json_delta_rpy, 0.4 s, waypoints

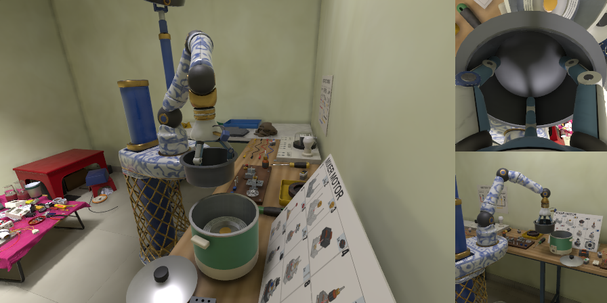R 434 -216 220, -1 1 -100, -77 -63 0, 107, tips 0 -64 149, 53 29 150, -52 29 151. Base. Camera 787 -667 467, -50 80 -33, 85 52 -5

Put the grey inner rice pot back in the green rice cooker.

{"arm": {"position": {"x": 74.6, "y": -62.9, "z": -1.2}, "rotation": {"roll": 0.0, "pitch": 0.0, "yaw": -13.7}, "grip": 1.00, "thumb": {"thumb_x": 0.0, "thumb_y": -38.0, "thumb_z": -16.0}, "index": {"index_x": 44.3, "index_y": 27.9, "index_z": -26.0}, "middle": {"middle_x": -45.0, "middle_y": 28.9, "middle_z": -26.0}}, "base": {"forward": 0.0, "left": -0.1, "turn_left": 0.0}}
